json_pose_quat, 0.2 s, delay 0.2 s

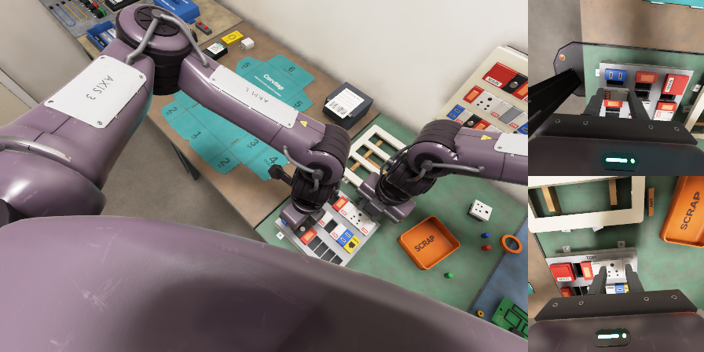R 404 -175 90, -1 1 -100, -49 -87 -1, 33. L 332 -9 96, 0 0 -100, 87 -49 0, 44. Base. Camera 117 15 713, 44 14 -89, 30 -95 0
{"right": {"position": [0.404, -0.175, 0.090], "rotation": [0.004, -0.968, 0.252, 0.004], "gripper": 0.033}, "left": {"position": [0.332, -0.009, 0.096], "rotation": [0.001, -0.864, -0.503, -0.003], "gripper": 0.044}, "base": [0.000, 0.000, 0.000]}

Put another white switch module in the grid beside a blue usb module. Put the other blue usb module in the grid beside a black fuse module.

{"right": {"position": [0.405, -0.175, 0.089], "rotation": [0.003, -0.967, 0.253, 0.001]}, "left": {"position": [0.331, -0.007, 0.093], "rotation": [-0.001, -0.863, -0.504, -0.003], "gripper": 0.034}}
